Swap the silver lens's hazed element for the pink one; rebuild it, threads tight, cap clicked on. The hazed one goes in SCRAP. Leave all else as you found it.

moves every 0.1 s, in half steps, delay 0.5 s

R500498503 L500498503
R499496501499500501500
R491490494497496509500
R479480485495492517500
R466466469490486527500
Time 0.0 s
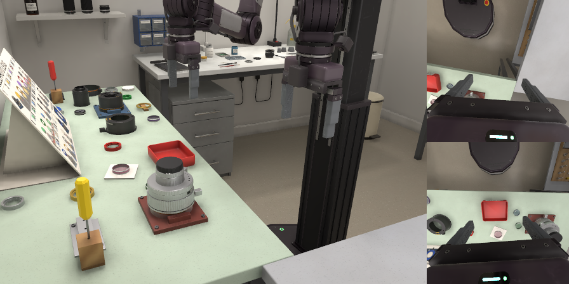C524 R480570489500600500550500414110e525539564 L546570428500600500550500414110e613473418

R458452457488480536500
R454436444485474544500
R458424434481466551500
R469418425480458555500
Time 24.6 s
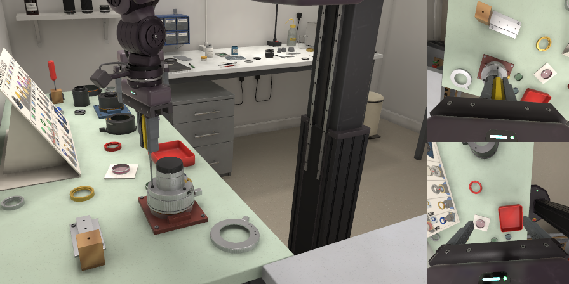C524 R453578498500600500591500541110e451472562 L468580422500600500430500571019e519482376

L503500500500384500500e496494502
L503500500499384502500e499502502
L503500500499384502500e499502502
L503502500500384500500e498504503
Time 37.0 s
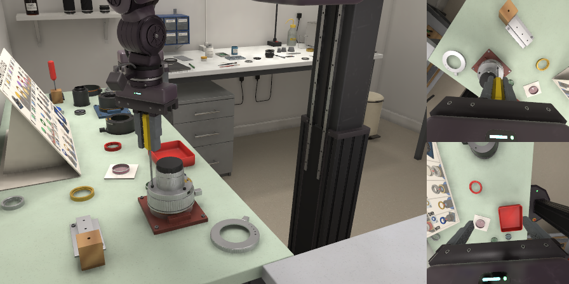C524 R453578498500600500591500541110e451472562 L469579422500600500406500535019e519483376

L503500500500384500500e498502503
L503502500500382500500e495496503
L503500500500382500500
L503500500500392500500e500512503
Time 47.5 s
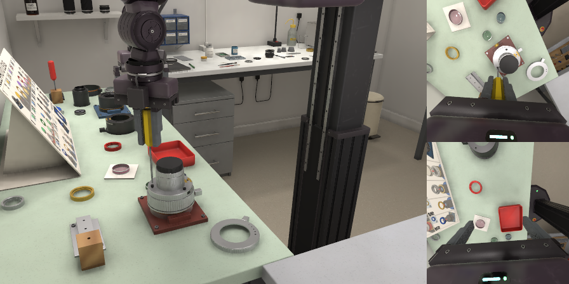C524 R453578498500600500591500541110e451472562 L469577422500600500596500472019e511459383

L501500498502388501500
L501500498500388500500
L501500498500388500500
L501500498500388500500
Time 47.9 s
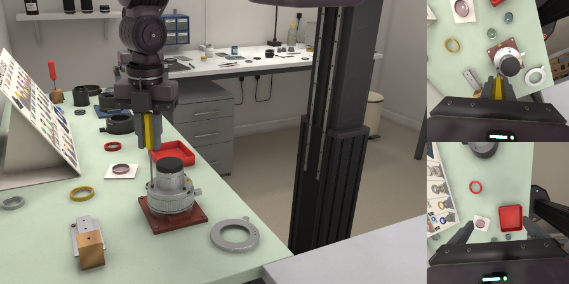C524 R453578498500600500591500541110e451472562 L469579422500600499600500497019e511462383

L501500498500388500500
L503500500499388502500
L503500500499390502500e508524496
L501500498500390500500
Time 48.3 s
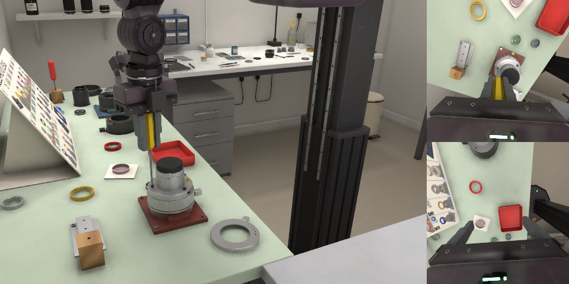C524 R453578498500600500591500541110e451472562 L468579422501600500568500574019e513469379

L501500498500388500500
L501500498499388502500
L501500498499388502500
L502500497499388502500e506520499
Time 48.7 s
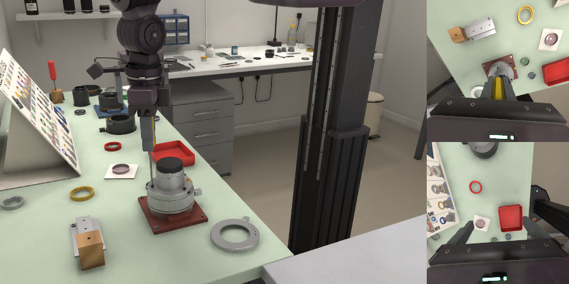C524 R453578498500600500591500541110e451472562 L468579422500600500488500599019e516476377

L502500497499388502500e499504502
L502500497499388502500e499502502
L503500500500390500500e499500502
L503500500500390500500e495496503
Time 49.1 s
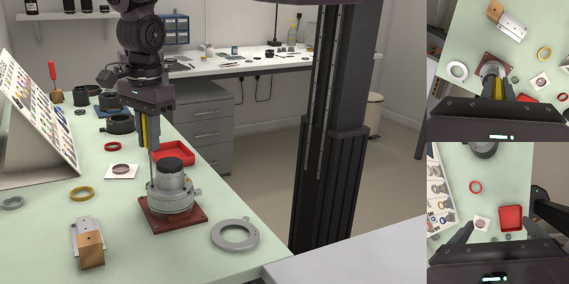C524 R453578498500600500591500541110e451472562 L468579422501600500417501556019e518482376

L503500500499388502500
L503500500499388502500e498504503
L503500500500388500500e495496503
L503500500500390500500e495496503
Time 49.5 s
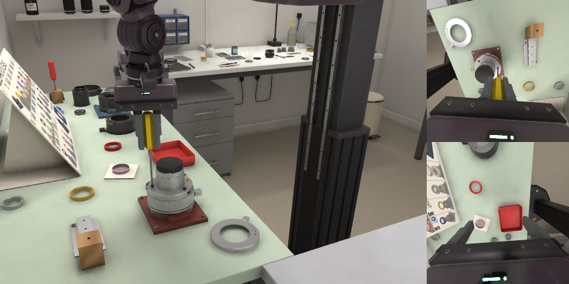C524 R453578498500600500591500541110e451472562 L469579422500600500404500474019e520484376

L503500500500390500500
L503500500500388500500e503518502
L503500500500396500500
L503500500500436500500
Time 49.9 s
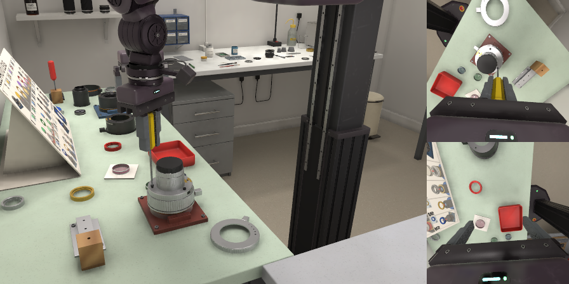C524 R453578498500600500591500541110e451472562 L469579422500600500457500410019e520484375

L503500500500478500500
hold
hold
L503494500
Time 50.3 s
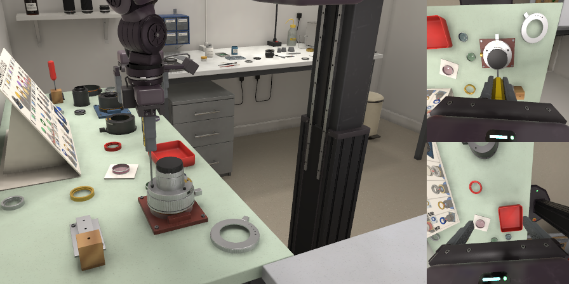C524 R453578498500600500591500541110e451472562 L469579422500600500539500408019e520486375

L503488500
L503484500e496486499
L503486500500508500500e489472501
L504490498500548500500e490468500
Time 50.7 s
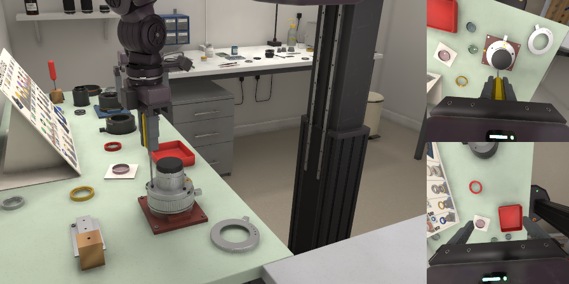C524 R453578498500600500591500541110e451472562 L469579422500600500556500417019e521488376

L504492498500588500500e493472499
L504492495500606500500e492470501
L502492491500610500500
L504494488500608500500
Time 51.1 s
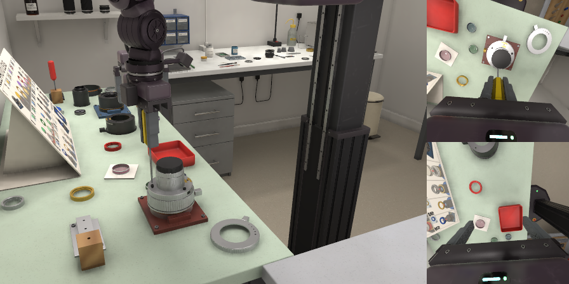C524 R453578498500600500591500541110e451472562 L469577422500600500555500417019e521486375

L507494485500608500500
L510494485500610500500e504470495
L512492484500610500500e504474495
L515494484500610500500
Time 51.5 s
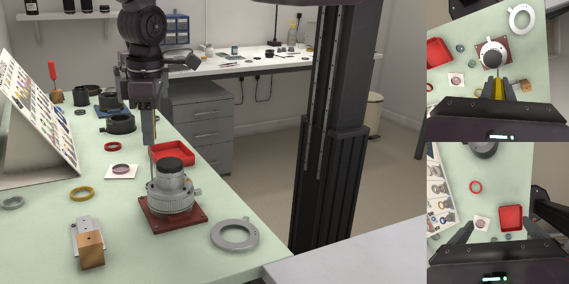C524 R453578498500600500591500541110e451472562 L469575421500600500492500400019e519479375

L518498484500610500500
L518496486500610500500
L523498490500610500500
L525498494500610500500e505474497
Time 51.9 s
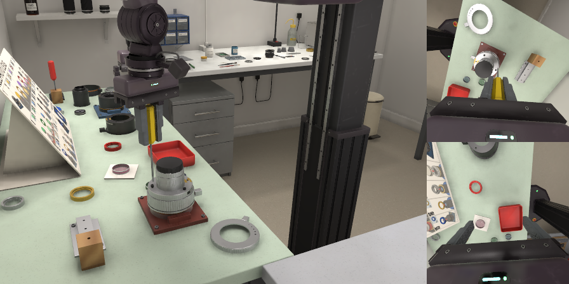C524 R453578498500600500591500541110e451471562 L470574418500600500420500440019e520473374

L528498497500610500500e503470500
L526498503500610500500
L526500505500610500500
L525500510500610500500e508504493
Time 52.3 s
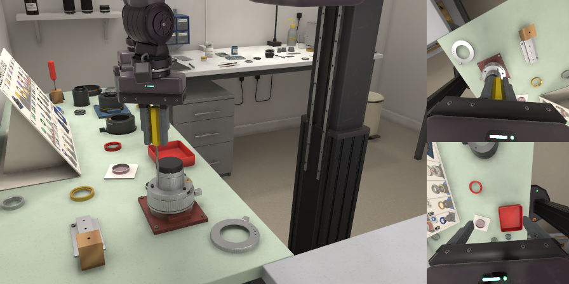C524 R453578498500600500591500541110e451472562 L474574415500600500402500520019e522469372

L523498513500608500500e502504497
L520498513500608500500e502508497
L514498514500610500500e496502502
L514500514501610498500e495500503
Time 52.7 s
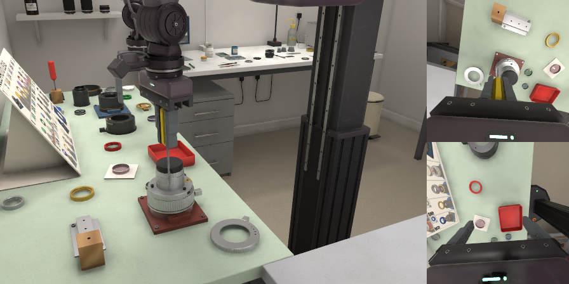C524 R453578498500600500591500541110e451472562 L479574414500600500450500587019e523463372

L512498514500610500500e493500505
L509498512500610500500e493498505
L505498509500610500500e495500503
L505498507501610498500e495498503
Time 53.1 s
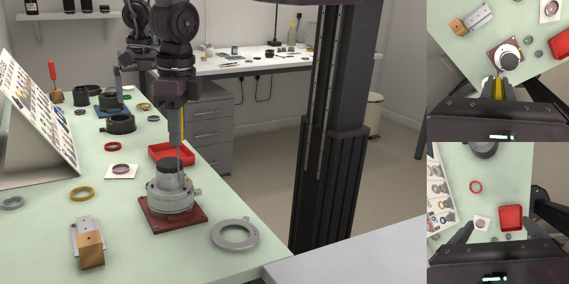C524 R453578498500600500591500541110e451472562 L483574417500600500531500595019e524463371

L505500504500602500500
L503500502502562501500
L504498501500522500500
L503498500
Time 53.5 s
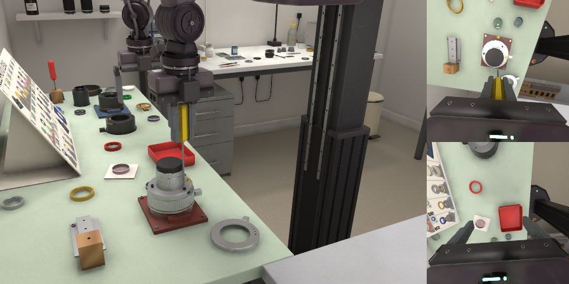C524 R453578498500600500591500541110e451472562 L485574420500600500592500539019e523462371

hold
L503500500500500500500
L503508500500506500500
L501516498500512500500
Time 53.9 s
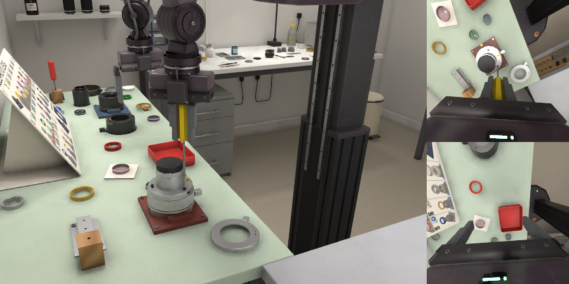C524 R453578498500600500591500541110e451472562 L486574421500600500598500481019e522461372

L501518498500516500500
L503516500500516500500
L502510501
L502502501
L503498500500502500500
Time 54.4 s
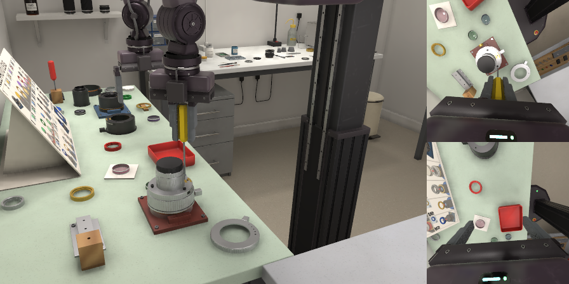C524 R453578498500600500591500541110e451472562 L486575420500600500598500478019e522461373

hold
hold
L502506501
L502512501500492500500
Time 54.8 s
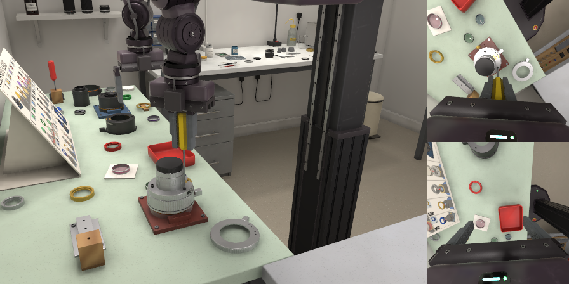C524 R453578498500600500591500541110e451472562 L485578420500600500595500469019e520463373

L502508501500454500500e511536489
L503502500500412500500e520546480
L503502500500394503500
L503502500500392503500
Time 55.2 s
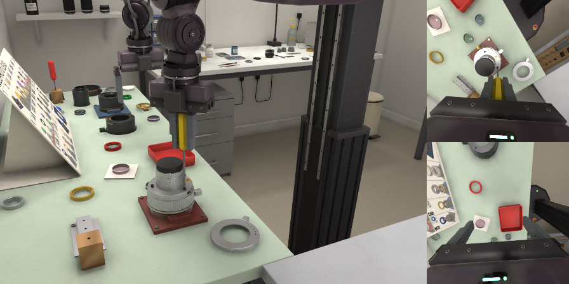C524 R453578498500600500591500541110e451472562 L485578420500600500595499468019e520463373

L501502498500392500500
L501502498500390500500
L501502498500390500500e508520496
L501502498500392500500
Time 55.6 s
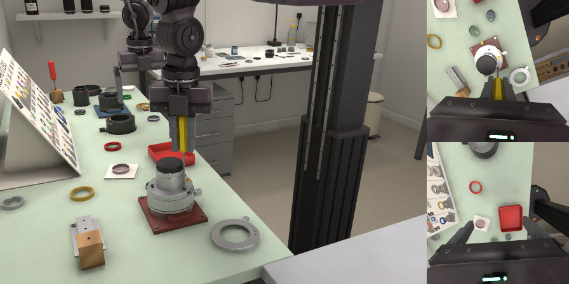C524 R453578498500600500591500541110e451472562 L485580421501600500600499502019e522469372

L501502498500390500500e503512500
L501502498499390502500
L503502500499392502500
L501502498499392502500
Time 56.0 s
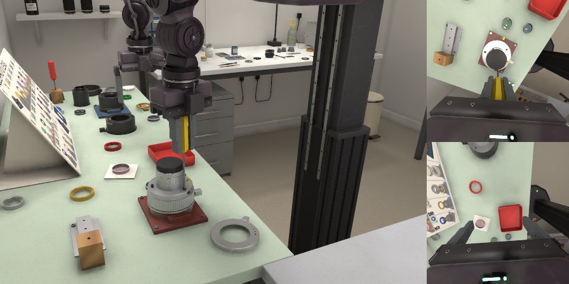C524 R453578498500600500591500541110e451472562 L485580420500600500565500576019e526475370

L501502498500390500500e506516499
L501502498500390500500
L501502498499390502500
L503502500499392502500
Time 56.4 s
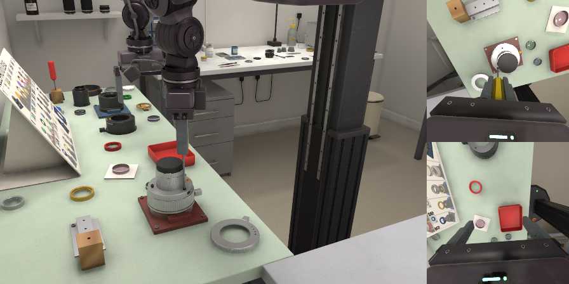C524 R453578498500600500591500541110e451472562 L485580420500600500488500599019e527478369

L501502498500392500500e506516499
L501502498500392500500e500504500
L503502500499390502500e499502502
L503502500499390502500e496496502
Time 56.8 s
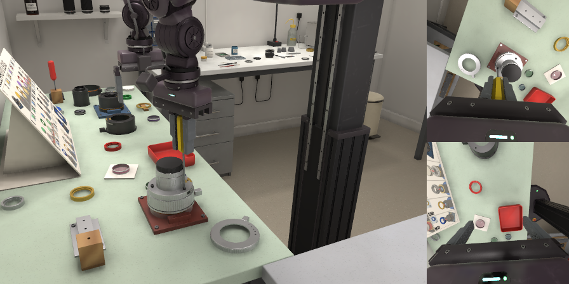C524 R453578498500600500591500541110e451472562 L485580420500600500418500557019e529482368

L503502500500392500500
L503502500500392500500e496498502
L503502500500390500500e493492502
L503502500500392500500
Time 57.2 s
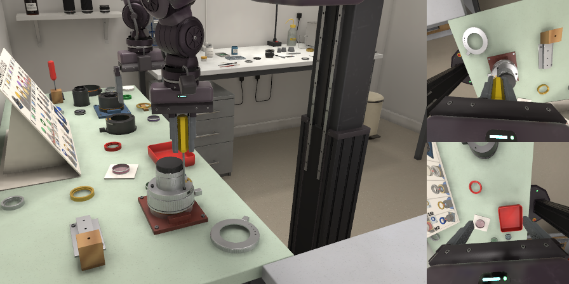C524 R453578498500600500591500541110e451472562 L485580420500600501402501478019e531485368

L503502500500392500500
L503502500500398500500
L503502500500436500500
hold
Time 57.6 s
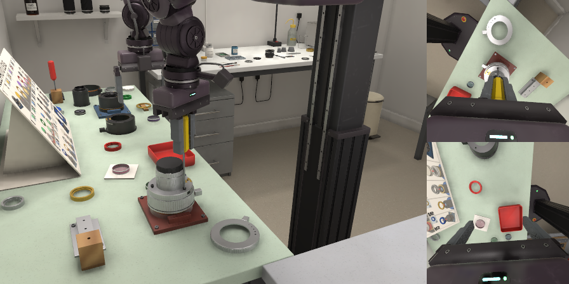C524 R453578498500600500591500541110e451472562 L485580420500600500451500413019e531485368

hold
hold
L503490500497504500500e489484501
L503480500497516500500e486468499
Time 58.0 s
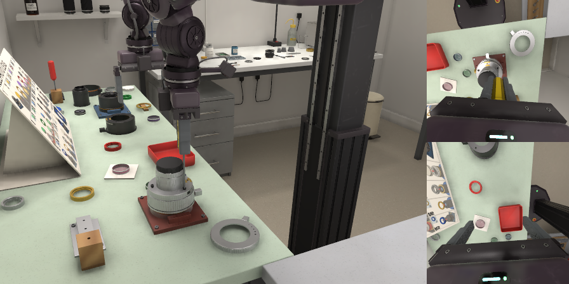C524 R453578498500600500591500541110e451472562 L485580420500600500530500405019e532487368

L501482498500556500500e483462502
L502494501501596498500
L502498501500612500500
L503500500500614500500
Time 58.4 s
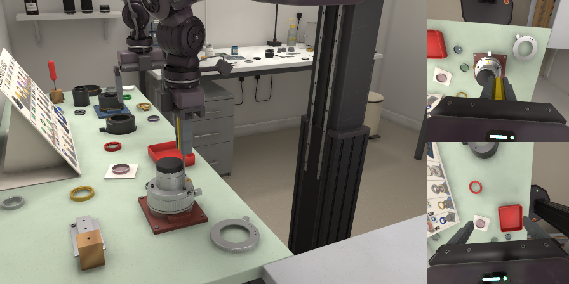C524 R453578498500600500591500541110e451472562 L485580420500600501538501408019e532488368

L503500500500616500500e490480503
L503500500500616500500
L500498500500616500500e486474504
L502500501500616500500
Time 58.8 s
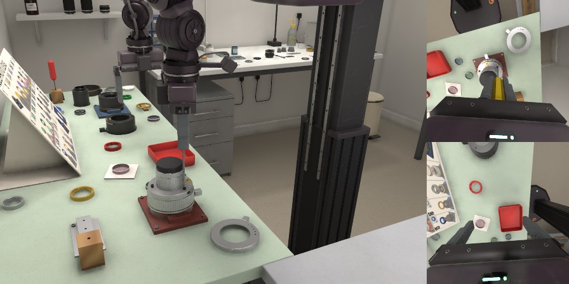C524 R453578498500600500591500541110e451472562 L485577420500600500498500400019e530481368

L502498501502616501500
L503500500500614500500
L501500498499614502500
L502500501500616500500
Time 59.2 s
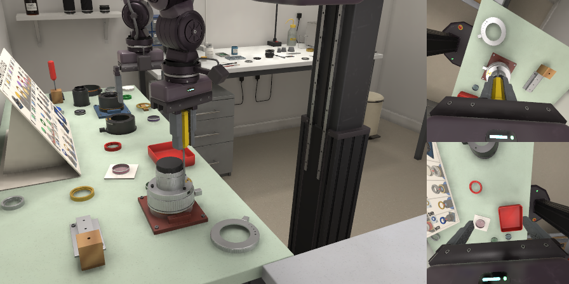C524 R453578498500600500591500541110e451472562 L485577420500600500421500438019e528477368

L502498501500616500500
L502498501502616501500
L502498501502616501500e487474510
L504500501500616500500
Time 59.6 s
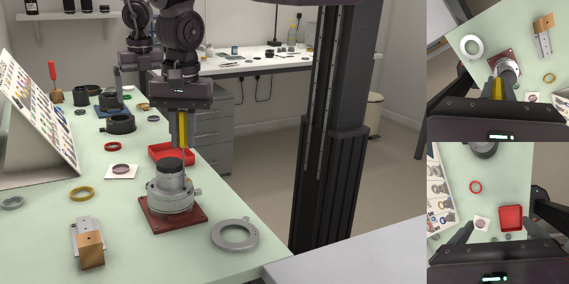C524 R453578498500600500591500541110e451472562 L485577420500600500402500522019e526473369

L503500502500616500500
L503500502500616500500e496504502
L503498500500616500500
L504500498500616500500e500504500
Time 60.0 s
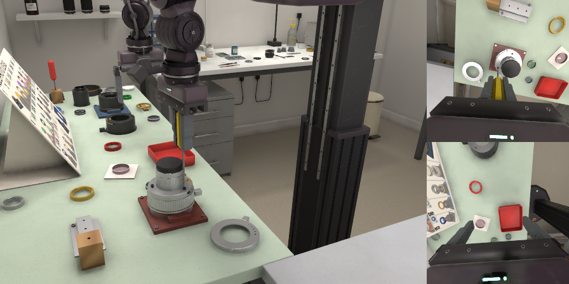C524 R453578498500600500591500541110e451472562 L485577420500600500456500590019e524469370

L503500500502616501500
L503498500500616500500e500504500
L502498501500616500500
L504500501500608500500
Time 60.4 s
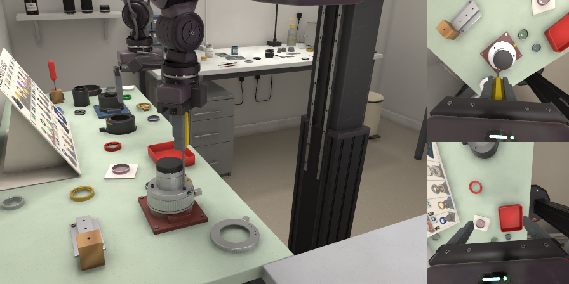C524 R453578498500600500591500541110e451471562 L485577421500600500542500591019e522466372

L503500500500568500500
hold
hold
hold
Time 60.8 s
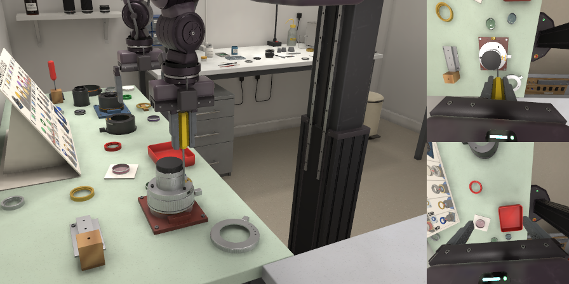C524 R453578498500600500591500541110e451472562 L485578420500600500597500524019e522465372

L502506501
L503512502500492500500
L503508502500452500500
L503502500500406500500
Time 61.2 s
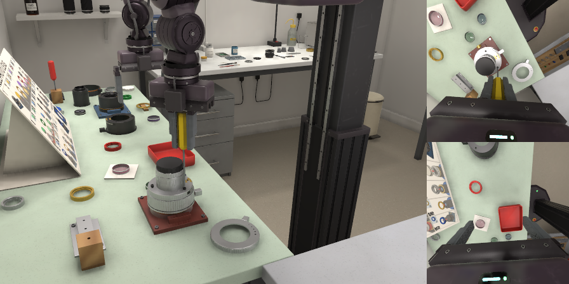C524 R453578498500600500591500541110e451472562 L485578420500600500596500472019e521463373

L503502500500386500500
L503502500502384501500
L503500500502384501500
L501500498500382500500
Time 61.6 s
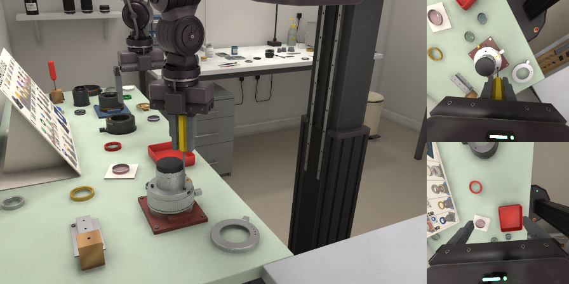C524 R453578498500600500591500541110e451472562 L485579420500600500597500475020e520464373

L501500498500384500500
L501500498500384500500
L501500498500384500500e507518498
L503500500500382500500
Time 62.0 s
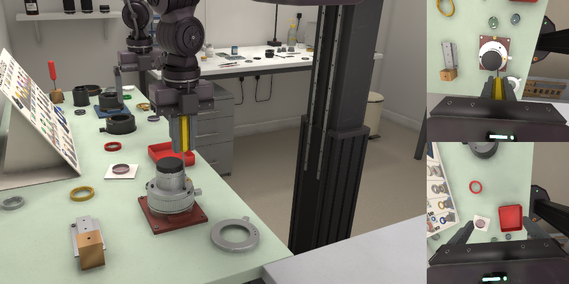C524 R453578498500600500591500541110e451472562 L485580420500600500586500551019e523471371

L503500500499382502500
L503500500500384500500
L501500498500384500500
L501500498500382500500e504516501
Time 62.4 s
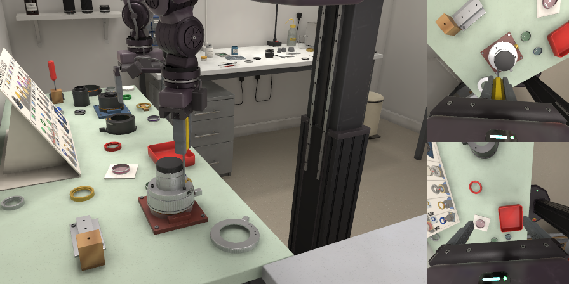C524 R453578498500600500591500541110e451472562 L485580420500600500514500599019e527477369

L503500500500382500500
L503500500500382500500e503514502
L503500500500384500500e495498503
L503500500500384500500
